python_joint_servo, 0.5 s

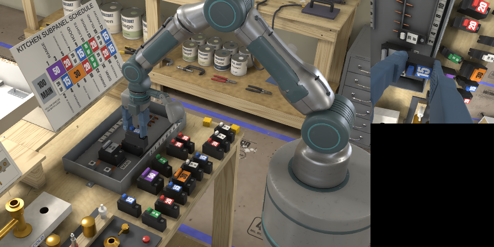R joints -5 41 97 1 42 -86, 608 51 1016, 0 1 -100, -100 0 0, 45. Torso joints 312. Base. Camera -150 1102 2065, 39 -68 -62, -87 -49 0
arm.servo_j([-0.085, 0.718, 1.689, 0.011, 0.734, -1.496])
arm.gripper.move(0.045)
torso.move(0.312)
base.move(0.000, 0.000, 0.000)

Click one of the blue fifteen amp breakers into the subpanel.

arm.servo_j([0.031, 0.856, 1.516, 0.001, 0.765, -1.593])
arm.gripper.move(0.035)
